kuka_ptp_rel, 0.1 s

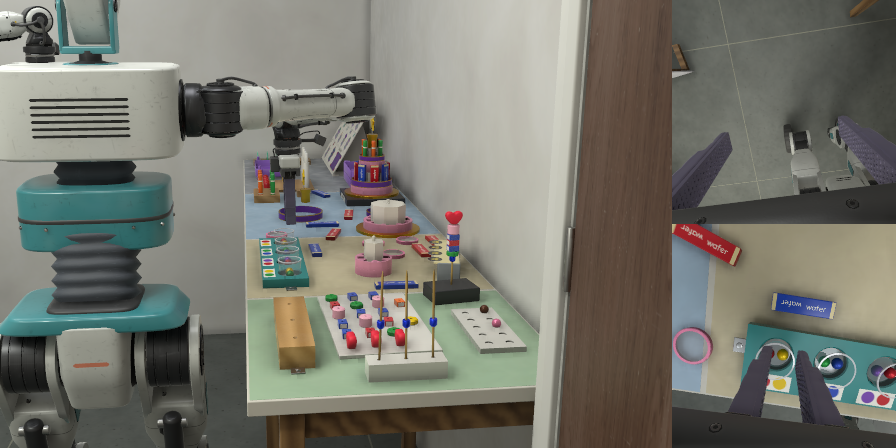R joints 92 68 -103 98 -92 80 -61, 450 -394 86, 0 -2 -100, -100 -2 0, 29. L joints 120 42 -95 106 -65 98 -115, 406 172 312, 0 0 -100, 0 -100 0, 128. Torso joints 377. Base. Camera -1486 -282 556, 96 -11 -24, -12 -99 0

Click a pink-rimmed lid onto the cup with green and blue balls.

R: PTP_REL {A1 0.10, A2 0.75, A3 0.25, A4 -2.19, A5 -1.01, A6 0.48, A7 -4.63}
R: GRIP(68.8)
